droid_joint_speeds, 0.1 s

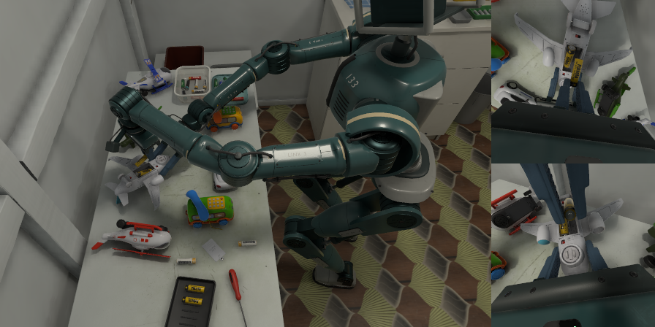R joints 79 -12 -99 43 -91 20 -8, 622 230 794, 47 71 -53, 86 -51 8, 46. L joints 87 24 -72 44 -99 96 79, 634 241 868, 3 -11 -99, 86 -50 9, 13. Torso joints 258. Base. Camera 216 783 1614, 15 -60 -79, -97 -24 0

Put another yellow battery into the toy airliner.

[0.00, 0.00, 0.00, 0.00, 0.00, 0.00, 0.00, 0.67, -0.01, 0.00, 0.00, 0.01, 0.00, -0.01, 0.00, 0.92, 0.000, 0.000, 0.000, 0.00]
